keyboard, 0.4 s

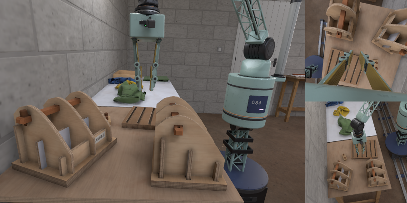R -20 130 674, 2 100 -10, -100 1 -7, 30. Camera 338, 1 28 96, 100 -4 0

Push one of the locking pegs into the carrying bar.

> a73 f34 w46 i2 q4
